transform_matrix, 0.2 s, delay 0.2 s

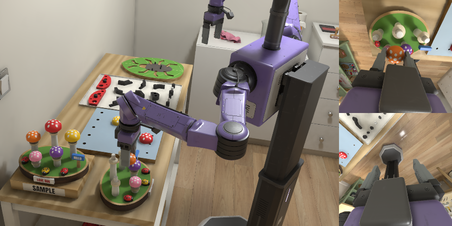R 396 -150 359, 0 0 -100, 0 -100 0, 94. L 247 552 148, 0 0 -100, 40 -92 0, 49. Camera -463 1342 983, 49 -70 -52, -79 -61 8
right matrix: 1.000 -0.001 0.000 0.396 -0.001 -1.000 0.001 -0.150 0.000 -0.001 -1.000 0.359; gripper: 0.094
left matrix: 0.918 0.397 0.003 0.247 0.397 -0.918 -0.002 0.552 0.002 0.003 -1.000 0.148; gripper: 0.049

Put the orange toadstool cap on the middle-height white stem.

right matrix: 1.000 -0.001 0.000 0.397 -0.001 -1.000 0.000 -0.150 0.000 0.000 -1.000 0.358
left matrix: 0.924 0.382 0.002 0.240 0.382 -0.924 0.002 0.618 0.003 -0.001 -1.000 0.132; gripper: 0.039
